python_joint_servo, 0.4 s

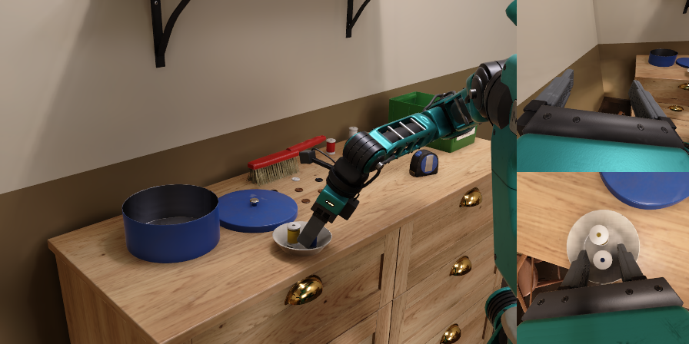R joints -10 67 -16 136 -150 79 69, 352 -328 37, 45 -15 -88, -32 -95 0, 48. L joints -20 14 72 137 -71 80 -56, 286 370 275, 88 -46 -7, -46 -84 -28, 94. Torso joints 189. Camera 388 637 557, 6 -93 -37, -100 -6 -1
right.servo_j([-0.167, 1.168, -0.272, 2.381, -2.616, 1.380, 1.197])
right.gripper.move(0.048)
left.servo_j([-0.348, 0.242, 1.259, 2.393, -1.246, 1.398, -0.978])
left.gripper.move(0.094)
torso.move(0.189)

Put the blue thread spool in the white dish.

right.servo_j([-0.150, 1.197, -0.235, 2.414, -2.559, 1.414, 1.203])
